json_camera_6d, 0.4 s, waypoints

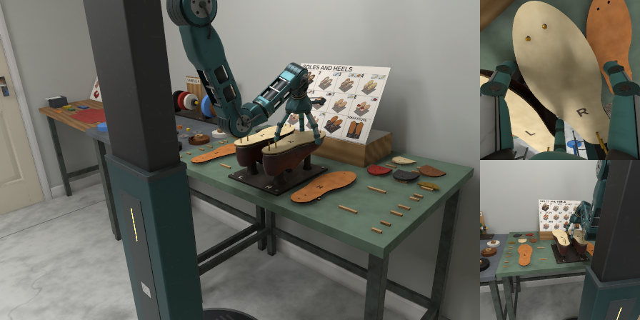R 214 -87 1343, 5 93 36, -30 36 -89, 148, tips 0 -85 153, 73 42 153, -73 42 152. Base. Camera 553, -6 -93 -35
{"arm": {"position": [0.214, -0.087, 1.343], "rotation": [0.953, 0.060, -0.297, -0.298, 0.356, -0.885], "gripper": 0.148, "thumb": [0.000, -0.085, 0.153], "index": [0.073, 0.042, 0.153], "middle": [-0.073, 0.042, 0.152]}, "base": [0.000, 0.000, 0.000]}

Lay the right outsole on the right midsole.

{"arm": {"position": [0.216, -0.104, 1.334], "rotation": [0.953, 0.060, -0.297, -0.298, 0.356, -0.885], "gripper": 0.148, "thumb": [0.000, -0.085, 0.153], "index": [0.073, 0.042, 0.153], "middle": [-0.073, 0.042, 0.152]}, "base": [0.000, 0.000, 0.000]}
